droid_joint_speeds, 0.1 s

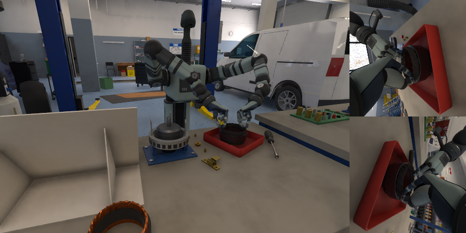R joints 127 16 47 113 22 21 -83, 535 -7 76, 55 -17 -82, 31 95 1, 0, tips 12 30 104, 14 47 105, 5 38 53, -8 35 47. L joints 119 37 44 94 7 -27 -134, 571 98 77, 55 -19 -82, 31 95 -1, 0, tips 13 -34 104, 13 -51 104, 5 -38 52, -9 -36 47. Torso joints 621. Base. Camera 1186 -462 384, -89 30 -33, 32 95 1

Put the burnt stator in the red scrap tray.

[0.00, 0.00, 0.00, 0.00, 0.00, 0.00, 0.00, 0.89, 0.000, -0.027, 0.003, -0.005, 0.033, 0.003, 0.000, -0.005, 0.020, 0.000, -0.005, 0.020, 0.00, 0.00, 0.00, 0.00, 0.00, 0.00, 0.00, 0.97, -0.002, 0.011, -0.002, 0.000, 0.000, 0.000, 0.000, 0.000, 0.000, 0.000, 0.000, 0.000, 0.000, 0.000, 0.000, 0.00]
